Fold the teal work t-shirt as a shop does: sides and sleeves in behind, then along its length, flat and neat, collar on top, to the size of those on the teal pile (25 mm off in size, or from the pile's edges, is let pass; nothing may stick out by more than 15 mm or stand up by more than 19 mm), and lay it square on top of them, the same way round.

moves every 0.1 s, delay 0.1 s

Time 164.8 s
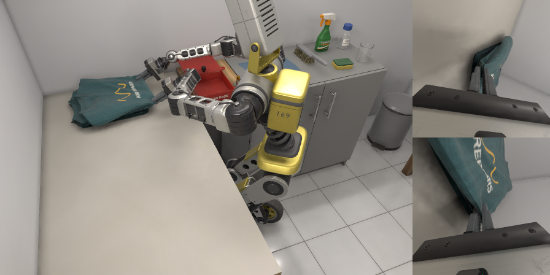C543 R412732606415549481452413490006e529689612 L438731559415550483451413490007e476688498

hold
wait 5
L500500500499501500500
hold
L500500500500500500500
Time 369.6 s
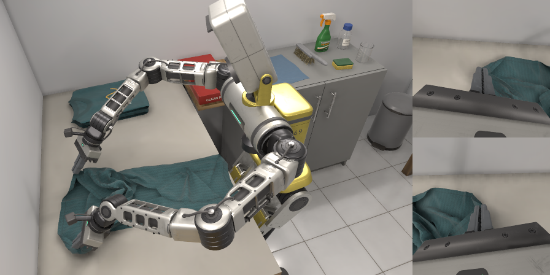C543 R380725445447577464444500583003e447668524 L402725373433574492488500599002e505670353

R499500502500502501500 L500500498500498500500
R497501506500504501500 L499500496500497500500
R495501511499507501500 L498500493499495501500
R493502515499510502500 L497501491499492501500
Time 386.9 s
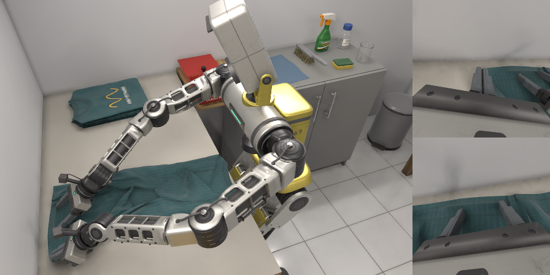C543 R372741408429563468459500591078e455685478 L388727365422562495494500600002e501677358

hold
hold
R500496500
R500492501500499500495
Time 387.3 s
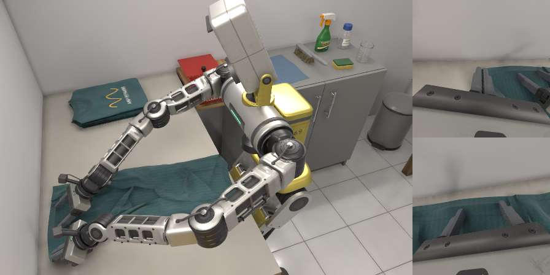C543 R372741408428562468459500591078e455685479 L388727365422562495494500600002e501677358

R500485503
R501478505500498499495
R501471511500497499500
R502467518501496499493
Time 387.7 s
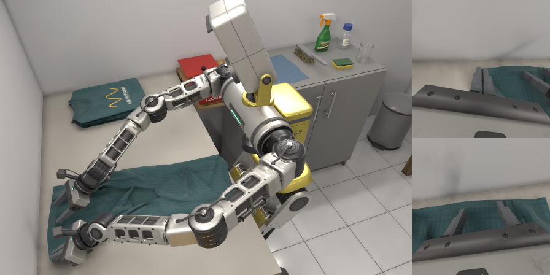C543 R373733409430563466457500590068e451678487 L388727365422562495494500600002e501677358

R504465526501495498500
R506466532501494498493 L500499500
R507470537501494498500 L498498502
R508475540501494498495 L496496504500500501500
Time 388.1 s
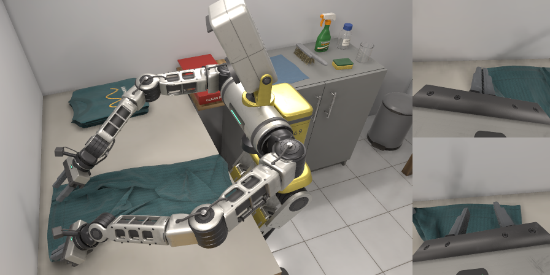C543 R375718422434564462450500587054e446667507 L388727365422562495494500600002e501677358

R508479543501493498500e502482550 L494494508
R510481544501493498496e506483549 L492492513500501502500
R512484545501493498500 L489492520e490495512
R513488544502492498500 L486493524500501502500
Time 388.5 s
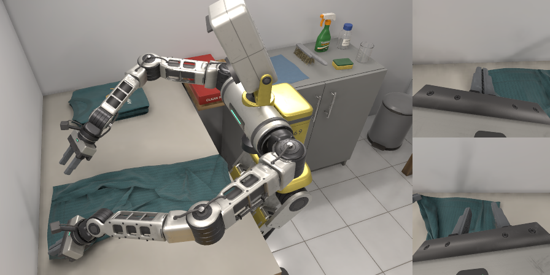C543 R379709441439566456442500581045e449660529 L385724369420560496495500600002e498675362

R513491542502492498500 L485495528500502503500
R513493538501493498497 L485498529500502503500
R511494531500495499500 L485501529500502502500
R509497524501496499500 L486504530500502502500
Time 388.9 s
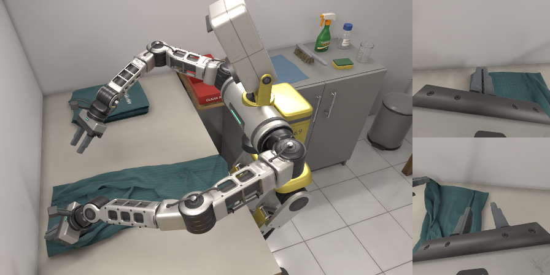C543 R385704458446568451433500575042e456660546 L378722382418557498497500600002e492677371

R506499516501497499500 L487509529500502502500
R504499509500498499500 L487513527500502502500
R502500504 L489516525
L491518521500501501500
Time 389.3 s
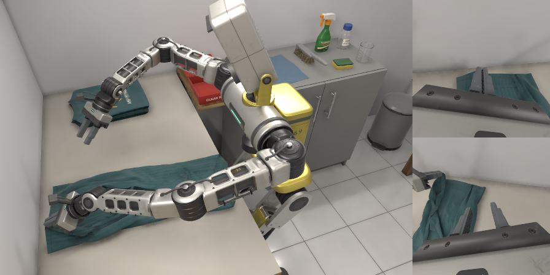C543 R388704464448569450430500572042e458660551 L373726394417555500500500600002e488681384

L494518515
L496516510
R500500500 L497511506
L499508503
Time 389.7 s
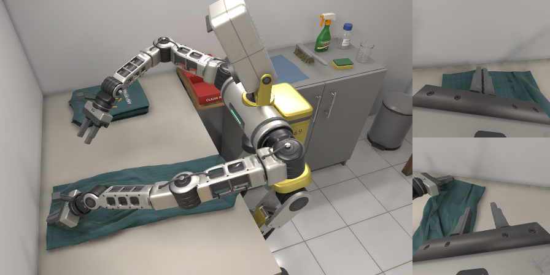C543 R388704464448569450430500572042e458660551 L370734400416555501501500600002e486686395

hold
L500501500500501500500
L500500500
hold
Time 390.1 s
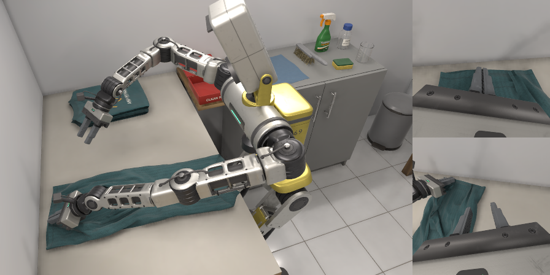C543 R388704465448569450430500572042e458660551 L370735401416555501501500600002e486687397

hold
hold
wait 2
Le501504500
hold
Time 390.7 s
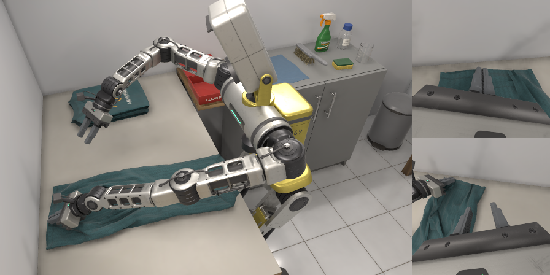C543 R388704465448569450430500572042e458660551 L370735401416555501501500600002e486688397

L499503500
L500507501500500499522e497499527
L502508502500500498500e498498525
hold
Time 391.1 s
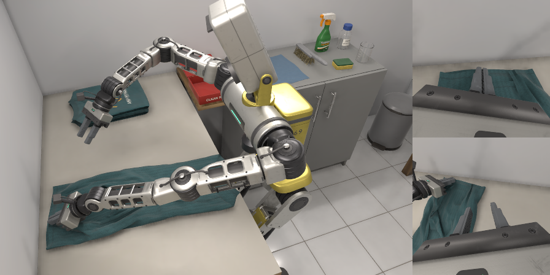C543 R388704465448569450430500572042e458660551 L370737401417556501501500600024e486688404

hold
L500499500500500500504
L498493500e501500489
L498489500e503500473
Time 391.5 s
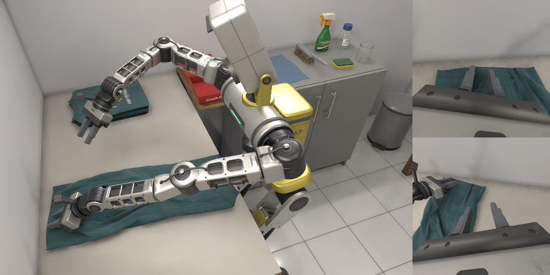C543 R388704465448569450430500572042e458660551 L370737401417556501501500600028e486687403

R500499500500499500500 L501490498e503500469
R501499499501498500500 L503494499e504499478
R503498499501497500500 L504487499500501500500
R505497498500496500500 L506480497
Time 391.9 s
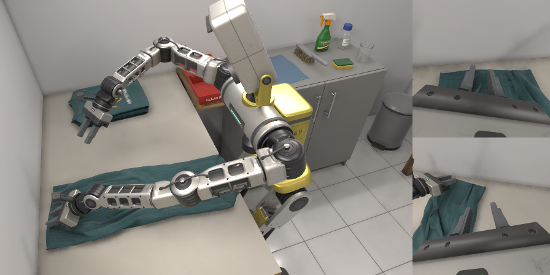C543 R388704464450570449429500570042e458660551 L371733401417556501501500600028e487687391

R507495497500494500500 L512474495500503499500
R509494496501491500500 L518469496500505498504
R511493494501490499500 L525465496500507497500
R512493494501489499500 L532464496500509496507
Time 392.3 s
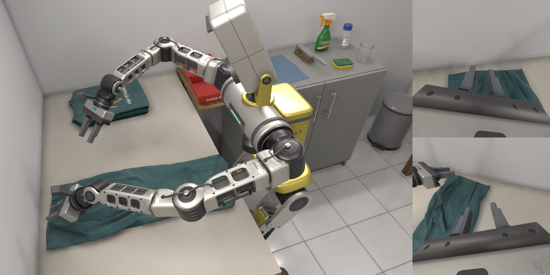C543 R392701463456570445422500562042e459660552 L377720399418558505507500600028e492681373

R513494494501489499500 L537467496500512496500
R513495493501489499500 L540470498499514495510
R513495493501489499500 L542473499499515494500
R514495493501488499500 L544476500499517494503
